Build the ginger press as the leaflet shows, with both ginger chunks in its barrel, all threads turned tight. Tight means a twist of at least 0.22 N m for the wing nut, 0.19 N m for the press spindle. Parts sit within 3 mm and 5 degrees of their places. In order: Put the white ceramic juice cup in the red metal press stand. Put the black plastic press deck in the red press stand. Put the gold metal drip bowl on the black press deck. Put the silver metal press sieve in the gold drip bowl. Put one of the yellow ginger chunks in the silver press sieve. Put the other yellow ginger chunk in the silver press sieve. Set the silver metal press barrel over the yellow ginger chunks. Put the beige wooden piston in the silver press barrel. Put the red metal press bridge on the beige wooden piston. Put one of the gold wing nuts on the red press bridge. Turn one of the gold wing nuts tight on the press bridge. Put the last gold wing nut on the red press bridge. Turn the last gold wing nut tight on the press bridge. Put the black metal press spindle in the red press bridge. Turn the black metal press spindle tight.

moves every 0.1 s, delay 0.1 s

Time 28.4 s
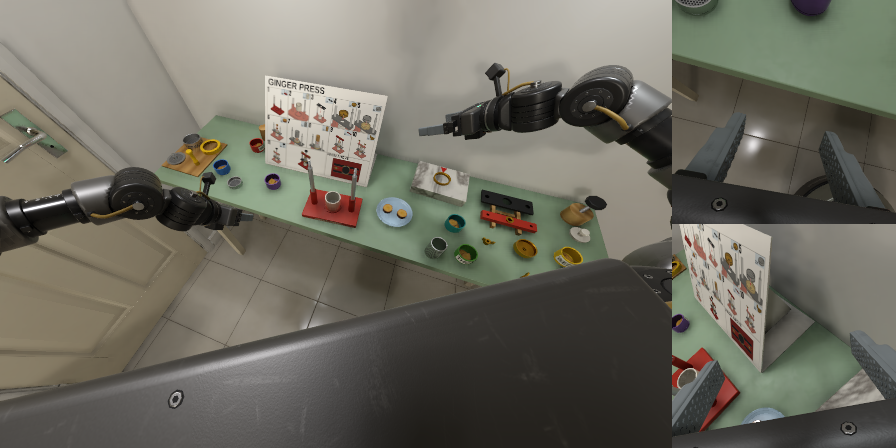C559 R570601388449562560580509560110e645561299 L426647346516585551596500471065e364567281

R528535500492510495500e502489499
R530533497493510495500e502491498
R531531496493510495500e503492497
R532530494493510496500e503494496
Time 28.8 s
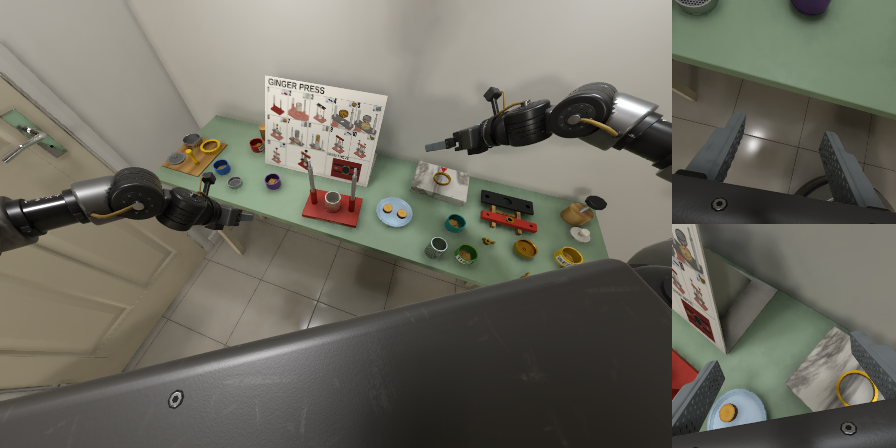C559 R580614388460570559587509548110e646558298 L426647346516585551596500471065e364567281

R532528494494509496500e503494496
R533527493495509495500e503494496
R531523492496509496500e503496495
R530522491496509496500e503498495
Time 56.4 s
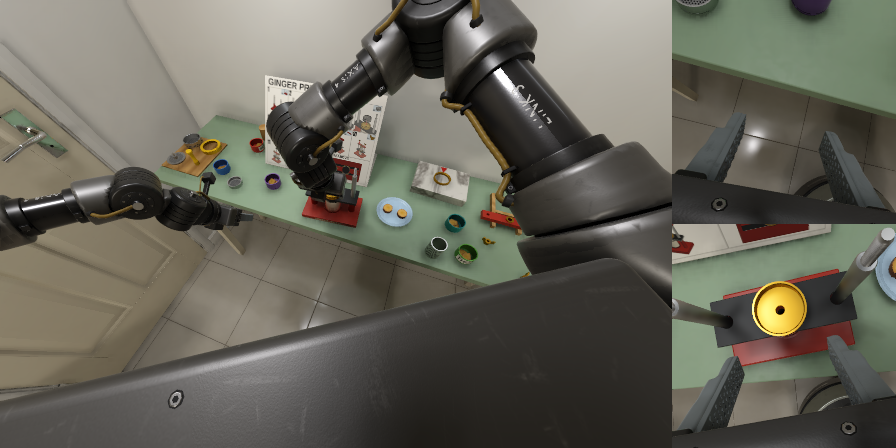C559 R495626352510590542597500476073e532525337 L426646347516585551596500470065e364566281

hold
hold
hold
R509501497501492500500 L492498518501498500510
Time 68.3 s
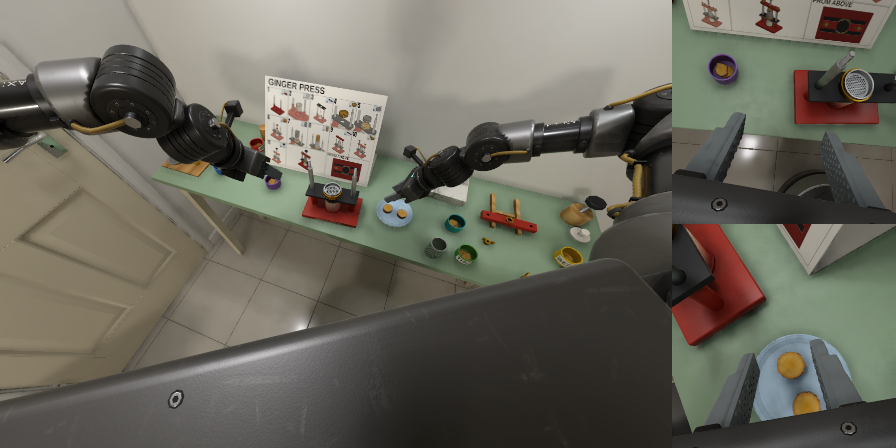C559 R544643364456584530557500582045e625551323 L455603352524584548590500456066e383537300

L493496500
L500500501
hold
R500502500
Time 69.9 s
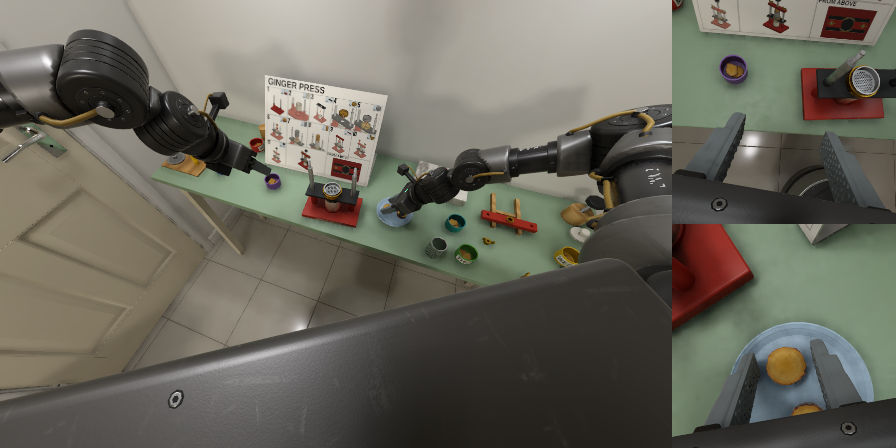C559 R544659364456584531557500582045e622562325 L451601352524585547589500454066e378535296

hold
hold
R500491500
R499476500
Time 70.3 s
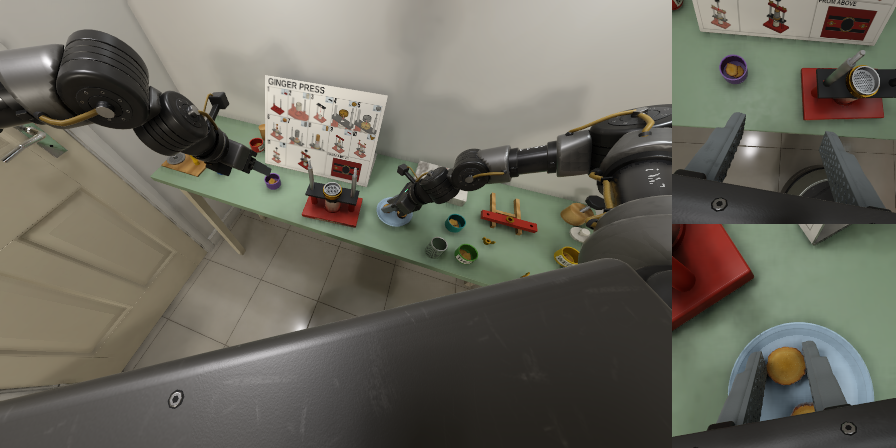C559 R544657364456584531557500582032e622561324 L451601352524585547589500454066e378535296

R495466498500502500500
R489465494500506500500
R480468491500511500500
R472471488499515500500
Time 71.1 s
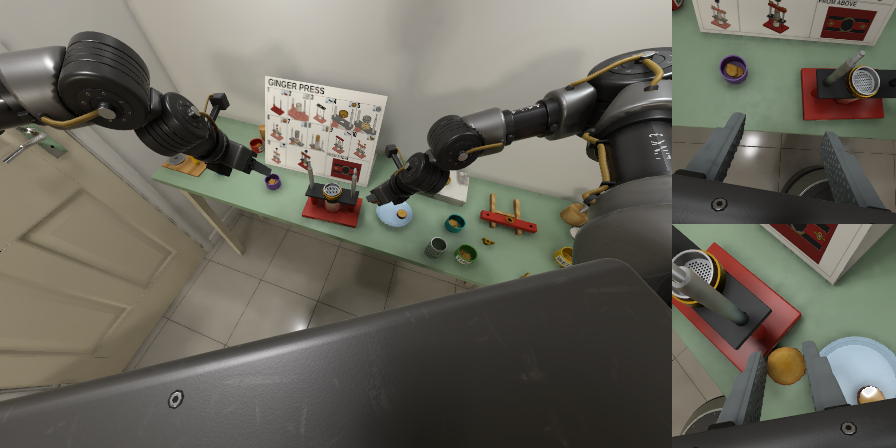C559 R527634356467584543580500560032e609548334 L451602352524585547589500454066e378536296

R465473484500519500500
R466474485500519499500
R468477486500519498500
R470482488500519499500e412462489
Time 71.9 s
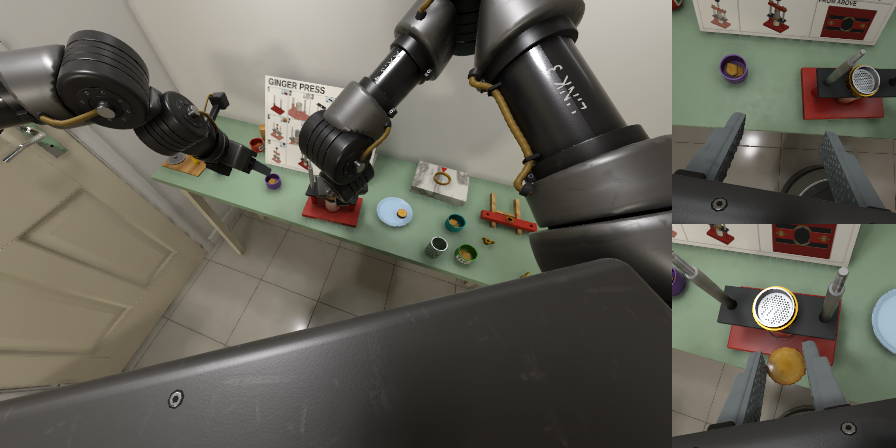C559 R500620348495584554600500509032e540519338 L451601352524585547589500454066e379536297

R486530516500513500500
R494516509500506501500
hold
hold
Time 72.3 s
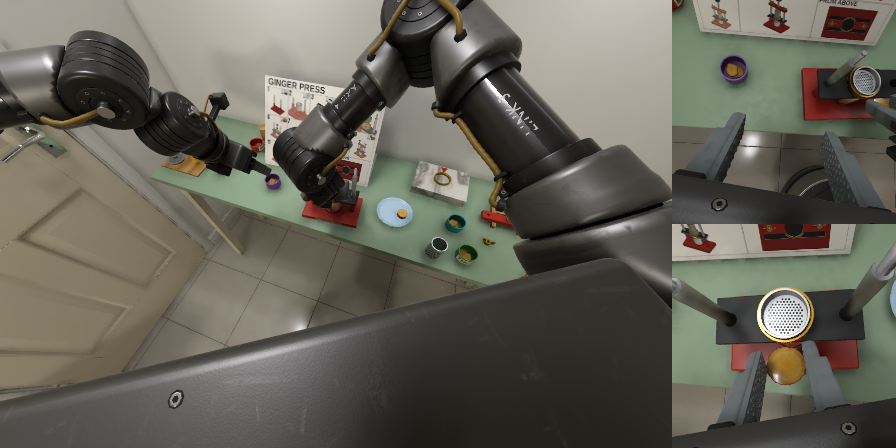C559 R496630353504584553600500493032e530528337 L451601352524585547589500454066e379535296

R500499499500500500500
hold
hold
hold
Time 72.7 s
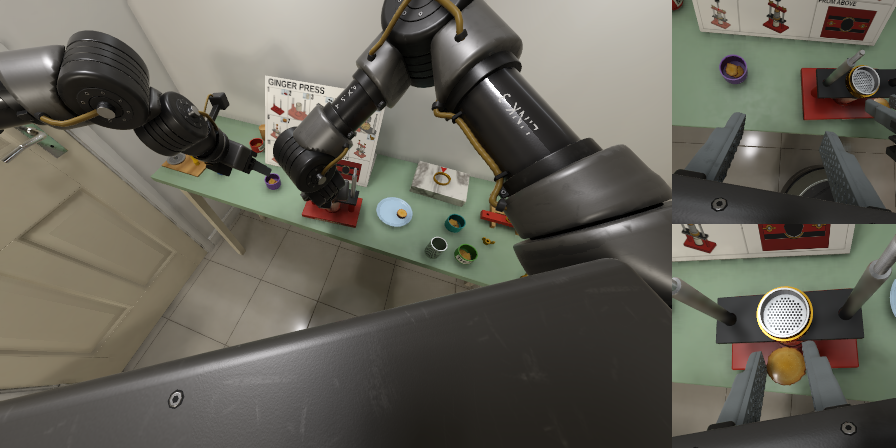C559 R495629353504584553600500493032e530528337 L451601352524585547589500454066e379535296

R504500517
R507500532
R507501531
R504502522
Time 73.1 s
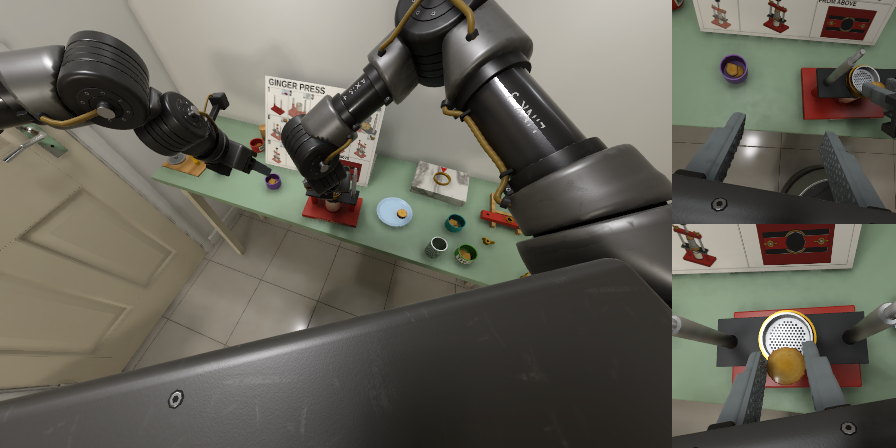C559 R497630361504585553600500493032e534529339 L451601352524585547589500454066e379535296

R502504512
R501506505
R501509501
R500510501
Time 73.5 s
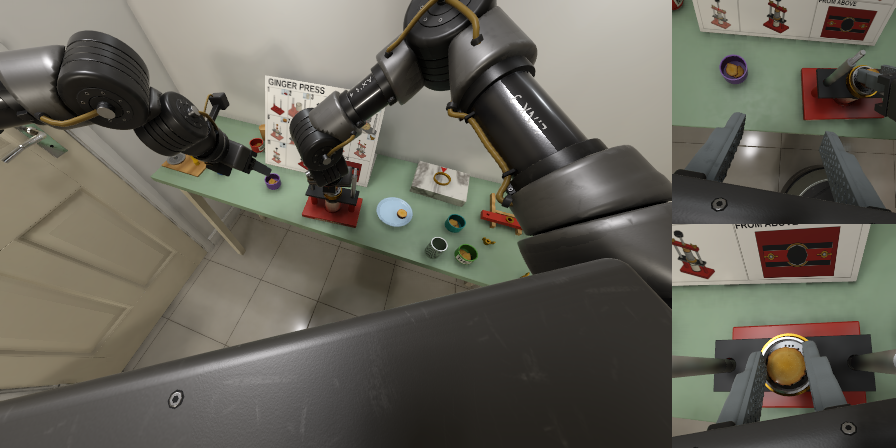C559 R498632366504584553600500493032e538531341 L451601352524585547589500454066e379535296

R500507501
hold
hold
hold
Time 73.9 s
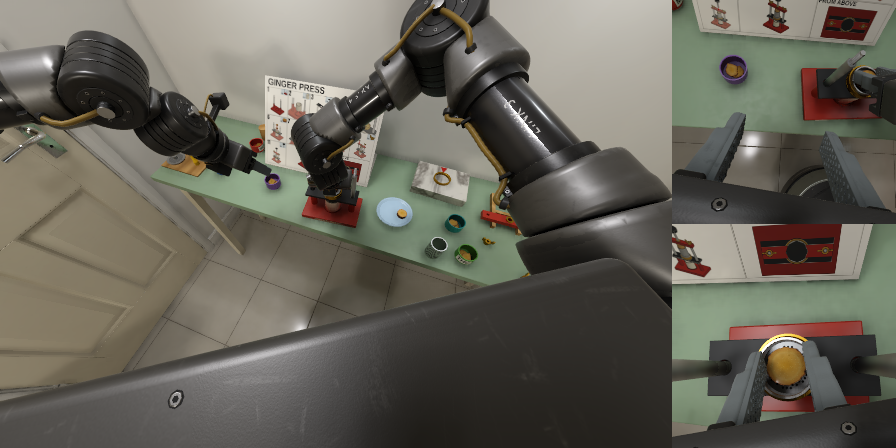C559 R498634366504584553600500493032e537534341 L451601352524585547589500454066e379535296

hold
R500500500500500500514
hold
hold
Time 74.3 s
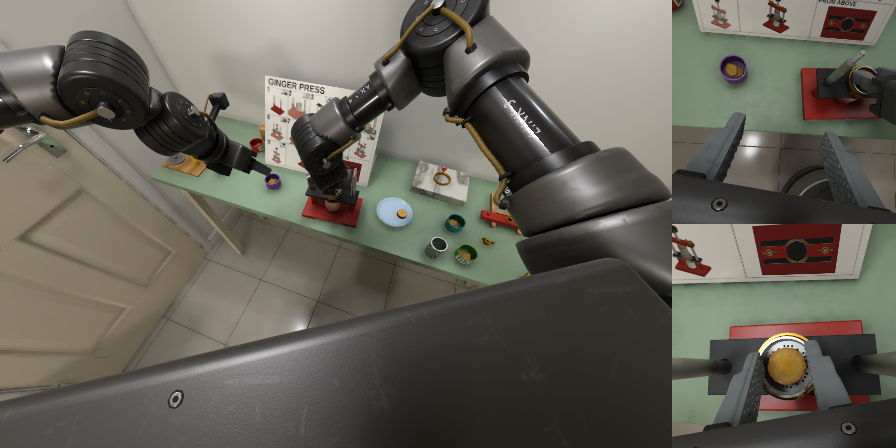C559 R498634366504584553600500493046e537534341 L451601352524585547589500454066e379535296

hold
R500498497
R498491489e494489496
R494482479
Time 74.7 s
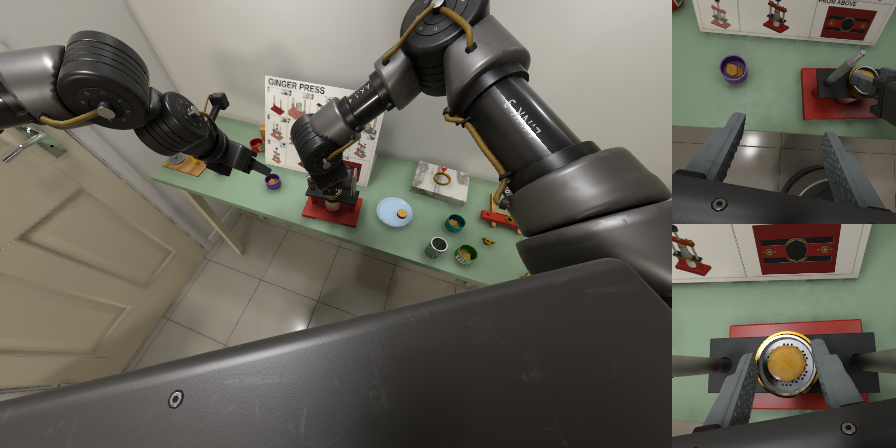C559 R498634365504584553600500493046e537533341 L451601352524585547589500454066e379535296

R491474468
R491473464
R494482475
hold
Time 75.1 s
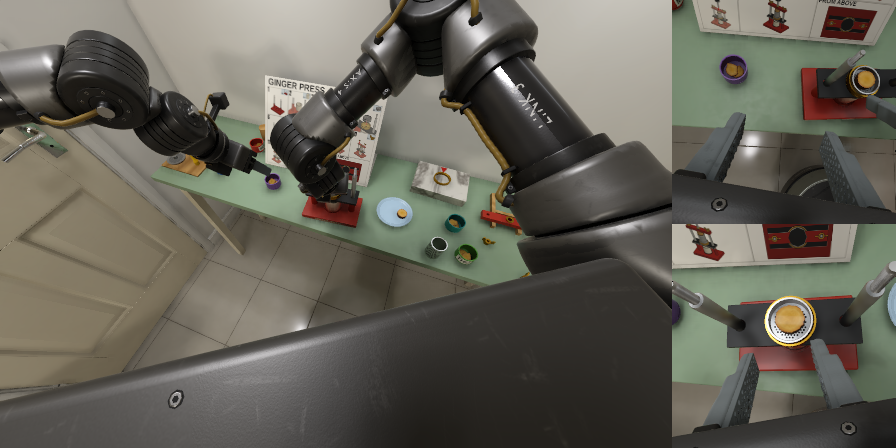C559 R494623352503584554600501493046e531524337 L451601352524585547589500454066e379535296

hold
hold
hold
hold
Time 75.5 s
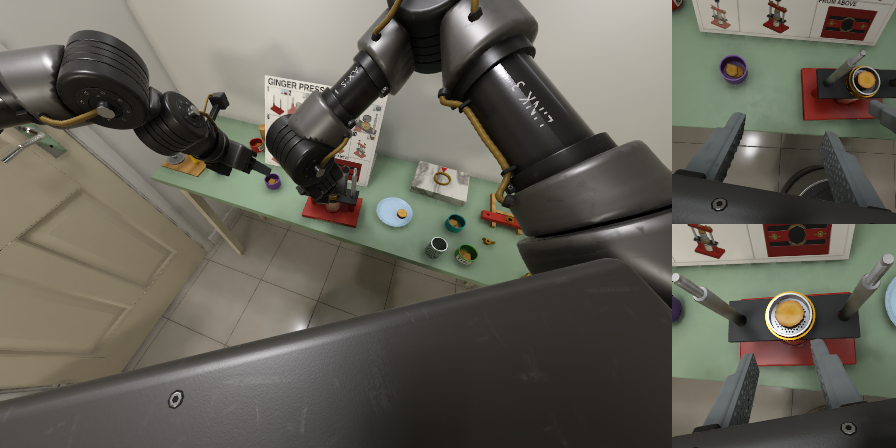C559 R494623351504584553600500493046e530523335 L451601352524585547589500454066e378535296

R499499498
hold
hold
hold
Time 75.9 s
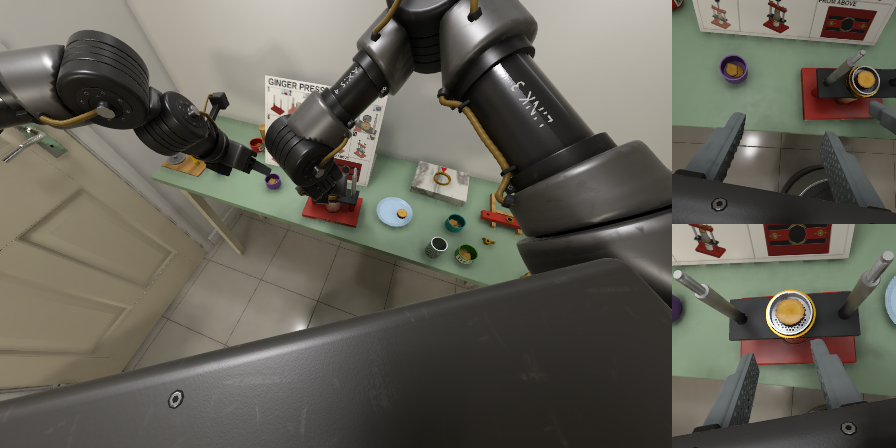C559 R494623351504584553600500493046e530523336 L451601352524585547589500454066e379535296

hold
hold
R513509496500493500500
R526519493500486500500
R532524492500483500500
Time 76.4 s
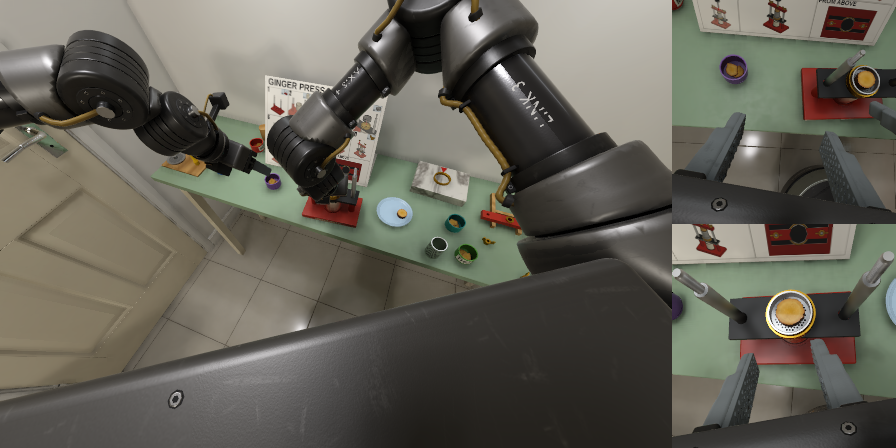C559 R496624351502584554600500497046e532524337 L451601352524585547589500454066e379535296

R532524492500483500500
R532521492500483500500
R531519494499482500500e567531514
R532517497499482500500e585535509
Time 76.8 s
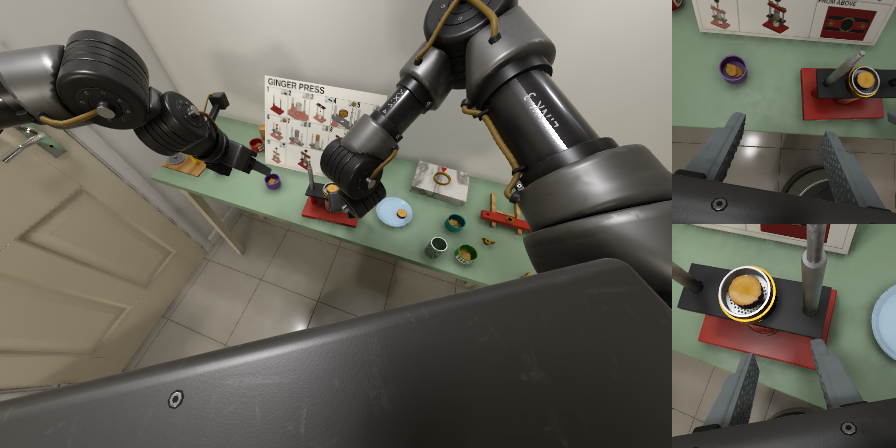C559 R509634347488584552598500522046e548533343 L451601352524585547589500454066e378535296

R535516500500483500500
R537513503500483501500
R538511505500482500500
R539507509500482500500
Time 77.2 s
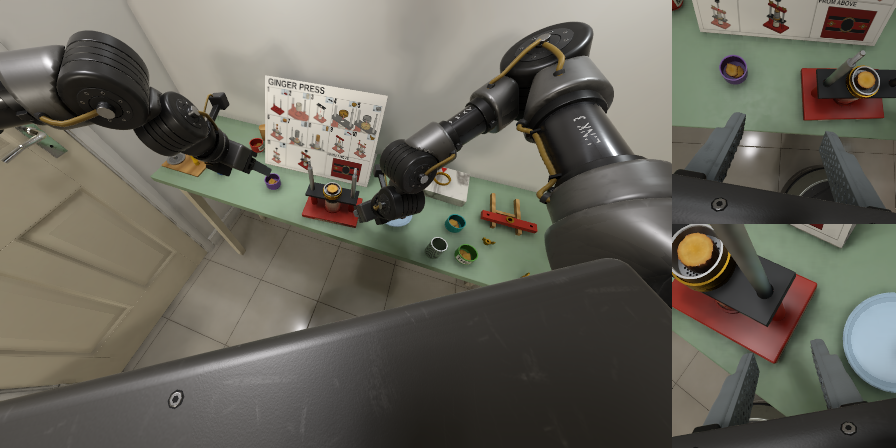C559 R526642347474585546587500549046e597550340 L451601352524585547589500454066e378535296

R540504512500482501500
R540501515500483501500e567505455
R540500517500483501500e551497460
R541499518500482501500
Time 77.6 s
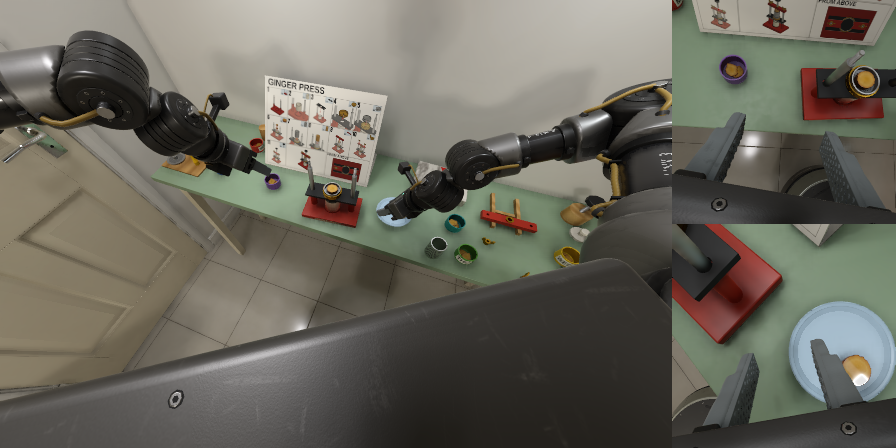C559 R541644352465585539574499567046e622554326 L451601352524585547589500454066e378535296

R539499516500483501500
R524499509500489500500
R508500503500496500500
hold
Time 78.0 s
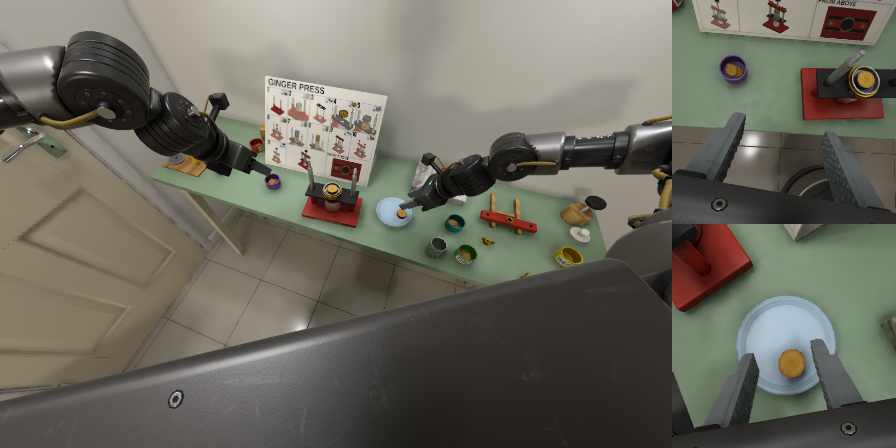C559 R556643358456585530557500582046e635553313 L451601352524585547589500454066e378536296

hold
hold
hold
R501500501
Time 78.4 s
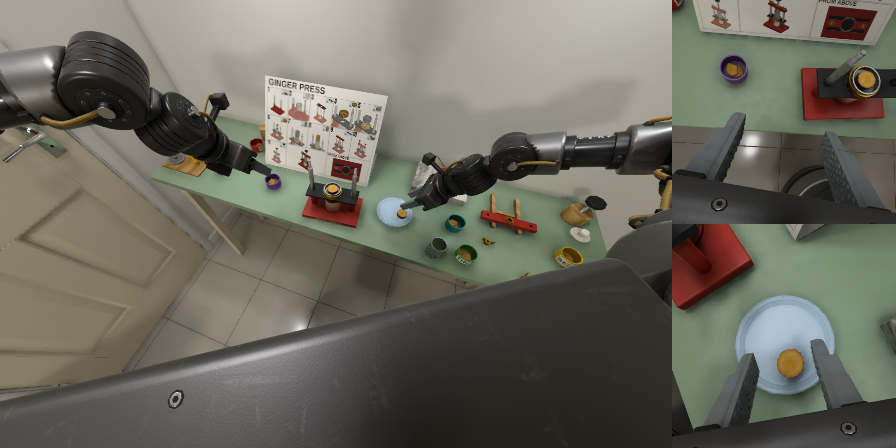C559 R556644358456585530557500582046e635553313 L451601352524585547589500454066e379536296

hold
hold
hold
hold
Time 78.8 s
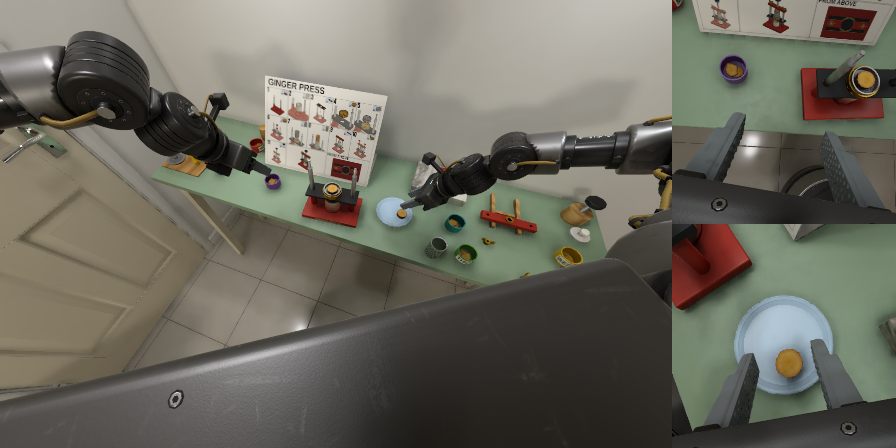C559 R556644358456585530557500582046e635553313 L451601352524585547589500454066e378536296

R499516499
R498531499
R498536499
R499530500
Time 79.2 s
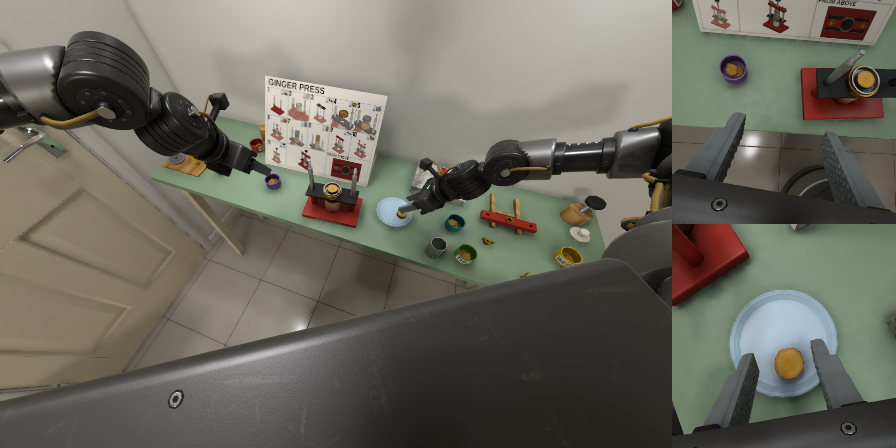C559 R556652358457585530557500582046e632558316 L451601352524585547589500454066e378536296

R500520499e494509505
R500510499
R500504500
hold
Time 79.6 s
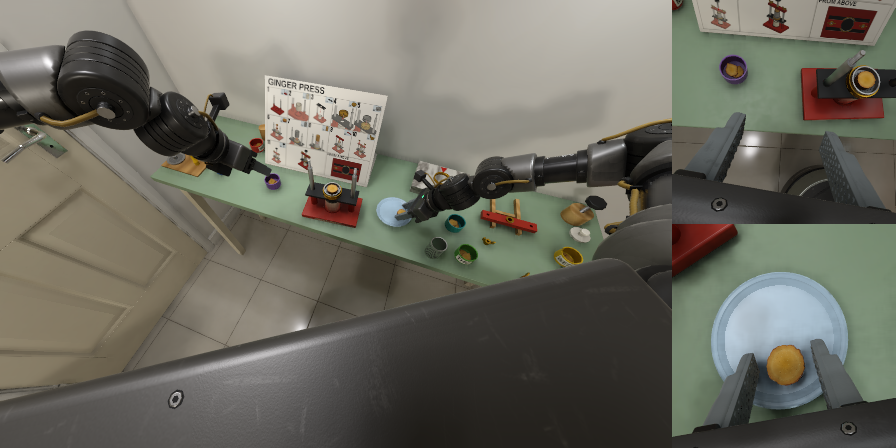C559 R556659358456585530557500582046e631561317 L451601352524585547589500454066e378535296

hold
hold
R500500500500500500475
hold
hold
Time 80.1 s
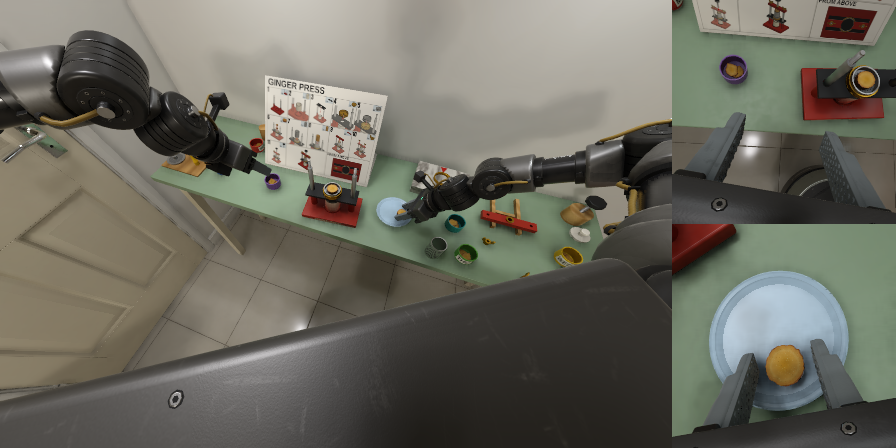C559 R556660358456585530557500582046e631561317 L451601352524585547589500454066e378535296

hold
hold
hold
R499491499
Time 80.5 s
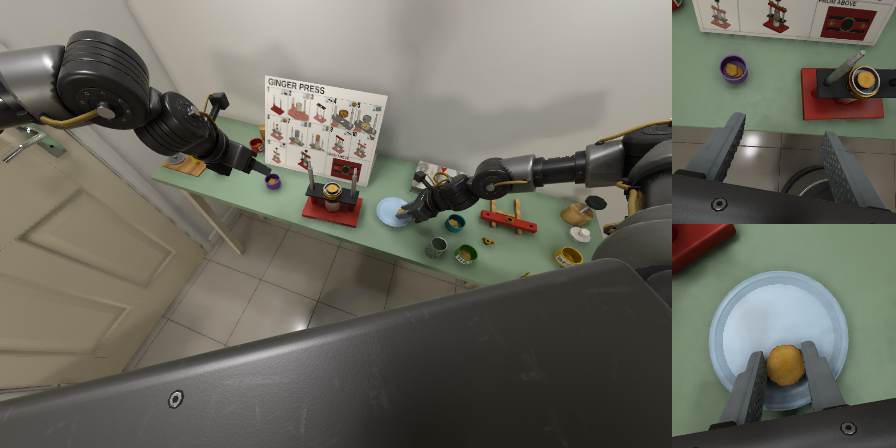C559 R556660358456585530557500582031e631561317 L451601352524585547589500454066e378535296

R499476499
R495468499500502500500
R486468496500506500500
R476472493500511500500
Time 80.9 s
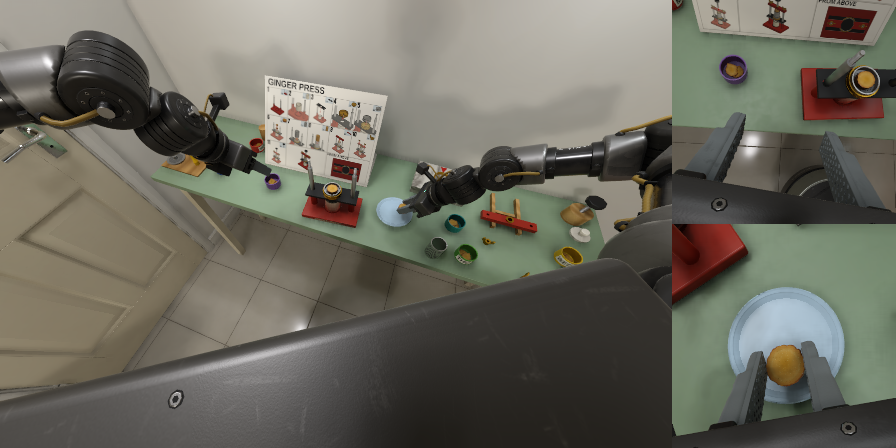C559 R554650358457585531559500581031e632557316 L451601352524585547589500454066e378535296

R467477491500515500500e475489523
R461482490500517499500
R459483489500518499500
R458482488499519500500
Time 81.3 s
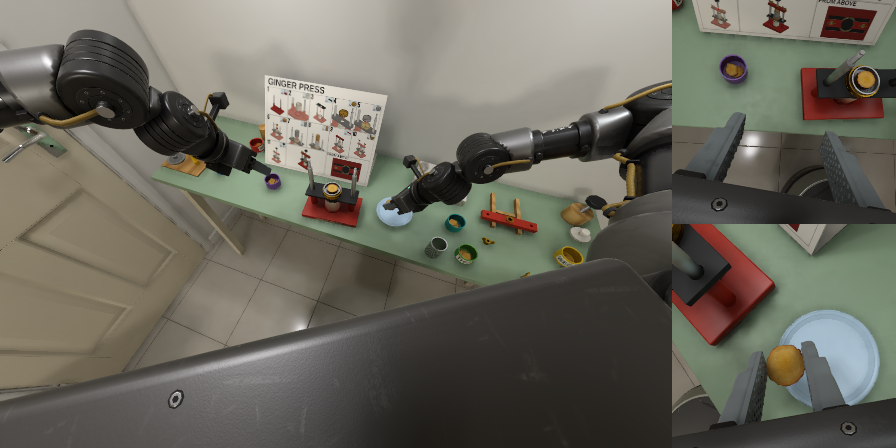C559 R539640354465585540576500565031e623552325 L451601352524585547589500454066e378535296

R459483487499519500500e412468544
R459483487500518499500
R459482488500518499500
R460483490500519499500
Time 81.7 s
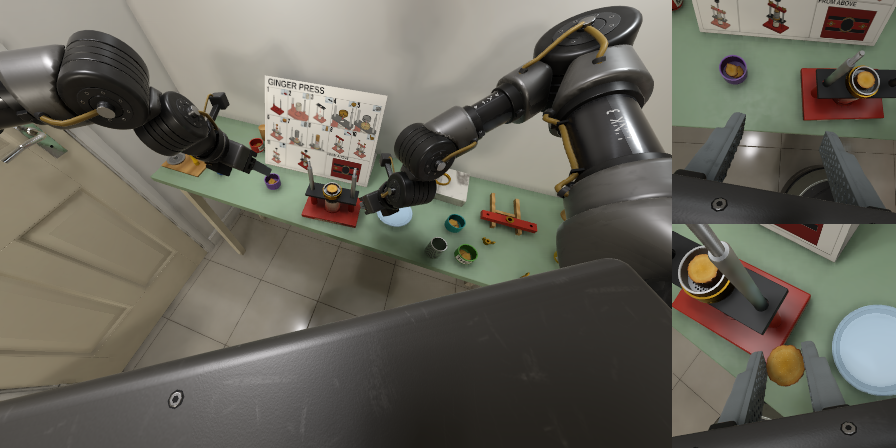C559 R522633348476585547590501543031e588541342 L451601352524585547589500454066e378535296

R461484490500520499500
R464488495500519499500
R467494503500519499500
R470502512500519500500
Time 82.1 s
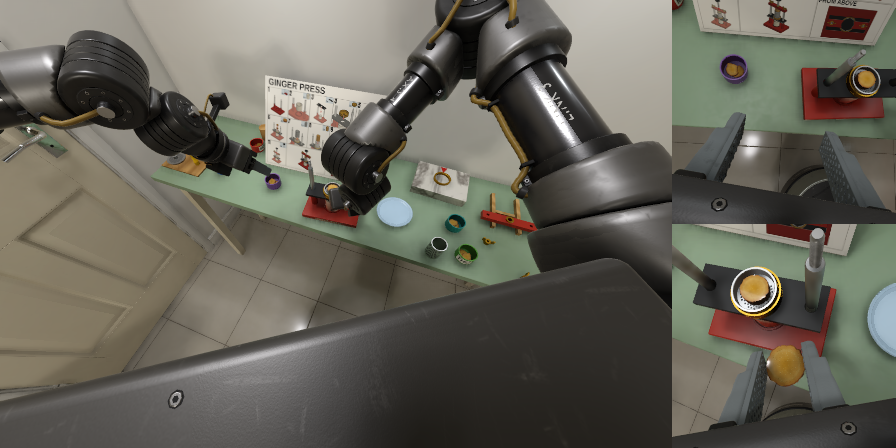C559 R506627346491585552599500517031e547528342 L451601352524585547589500454066e379535296

R473509521500519500500
R481509519500514500500e478509495
R491504510e490502497
hold
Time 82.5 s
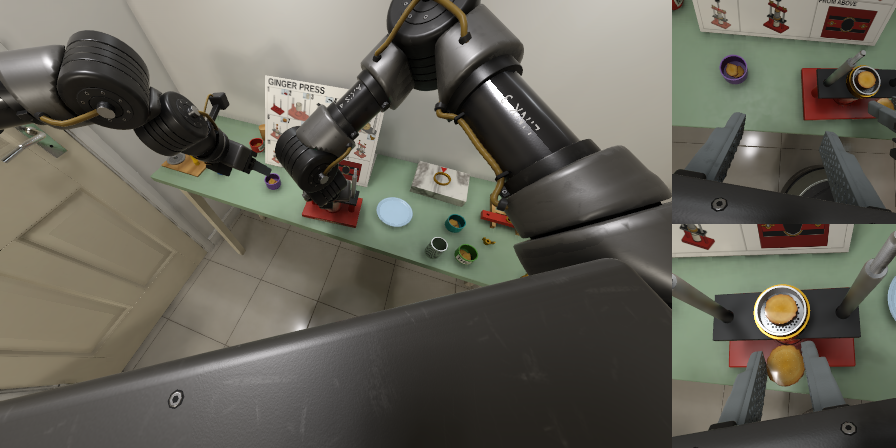C559 R496630352504585553600500493031e532530338 L451601352524585547589500454066e379535296

R501500499500500501500
hold
R502500510
R504500526
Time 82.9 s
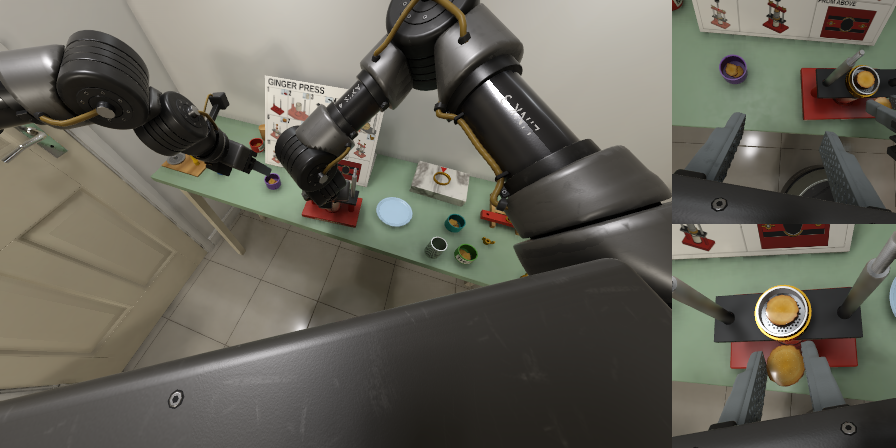C559 R496630353503585553600501493031e531530338 L451601352524585547589500454066e378535296

R506501532
R505502525500500500500
R504504516
R502505508
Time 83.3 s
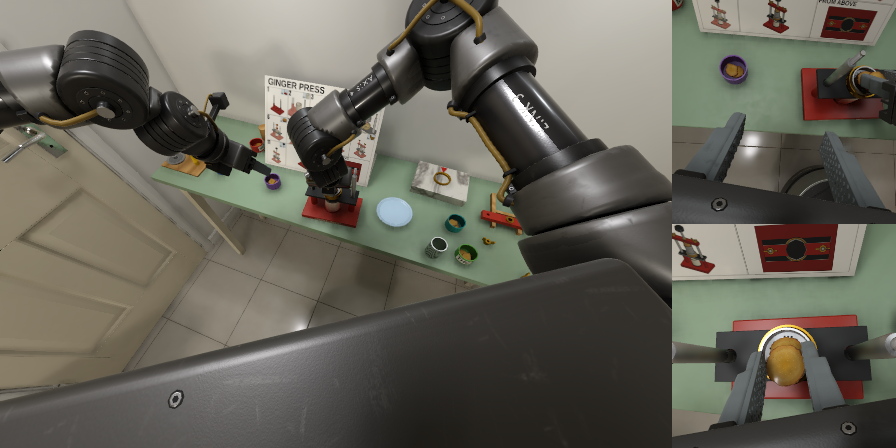C559 R497630364504585552600500493031e538531340 L451601352524585547589500454066e378535296

R500506504
R500507501
R500506500
hold
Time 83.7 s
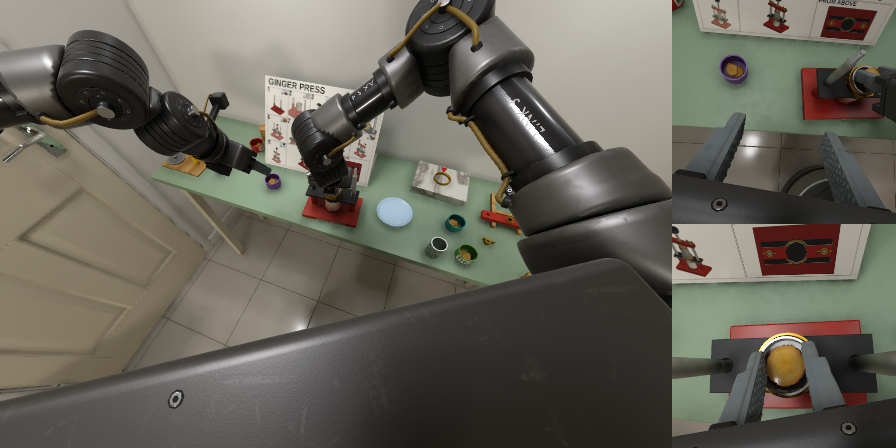C559 R498633366504585553600500493031e539534341 L451601352524585547589500454066e379535296

hold
hold
R500500500500500500515
hold
hold
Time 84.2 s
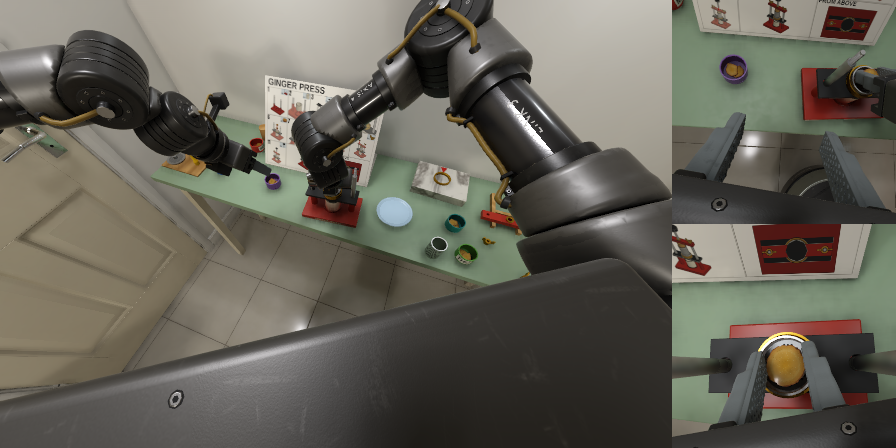C559 R498634366504585553600500493031e539534341 L451601352524585547589500454066e379535296

hold
hold
hold
R500497497
R498491493
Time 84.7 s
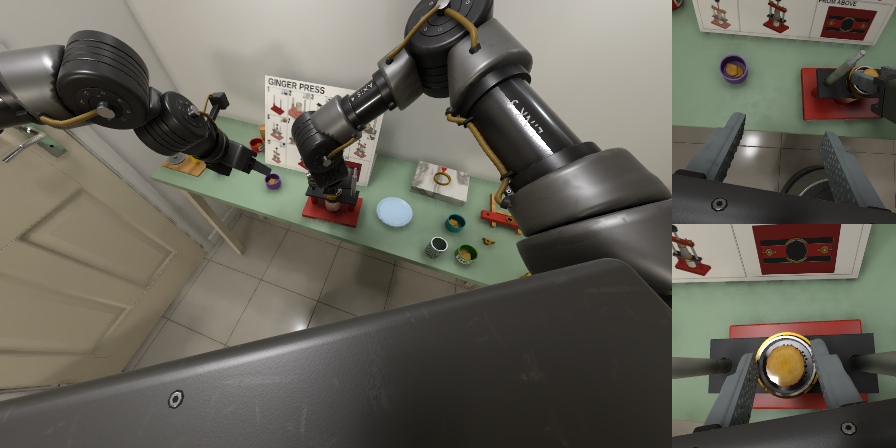C559 R498633365504585553600500493046e539534341 L451601352524585547589500454066e379535296

R496484486
R495480479
R494478475e482475488
R492478471e475466482
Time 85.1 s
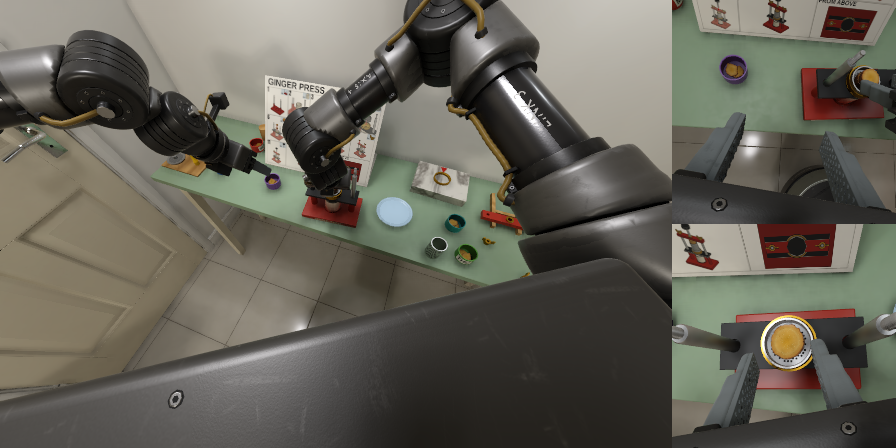C559 R496627359503585553600500493046e537529340 L451601352524585547589500454066e378535296

R494483477
R498492488
hold
hold
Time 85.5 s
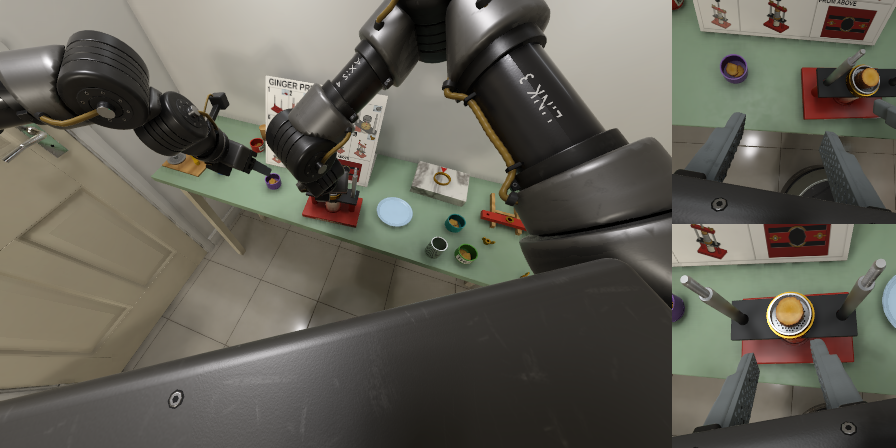C559 R495621351504585553600500493046e530520335 L451601352524585547589500454066e379535297

R500500501
hold
hold
R498499499
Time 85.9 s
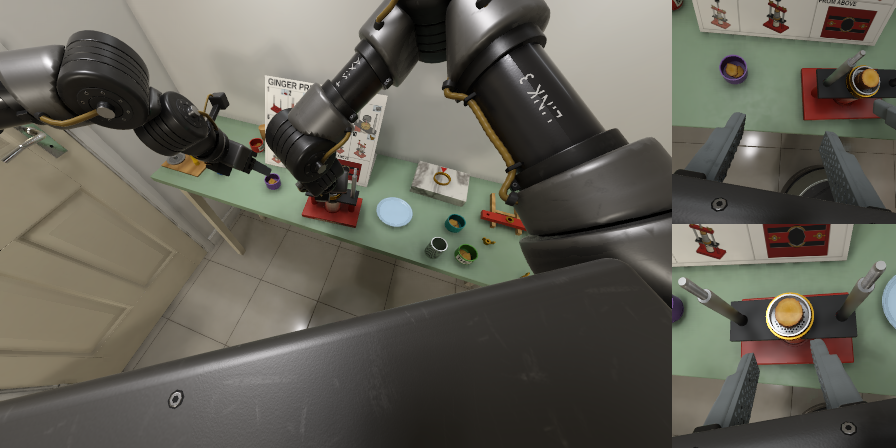C559 R494621351504585553600500493046e530520335 L451601352524585547589500454066e379535296

hold
hold
hold
hold
R522504498500493500522
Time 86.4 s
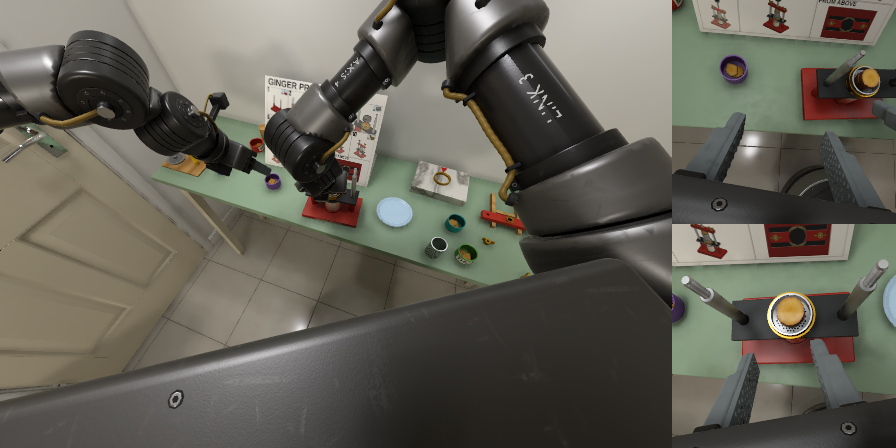C559 R494621351504585553600500493046e529520334 L451601352524585547589500454066e379535296

R543508496500485500500
R554510494499482500500
R554511494499482500500
R552511494499483500500
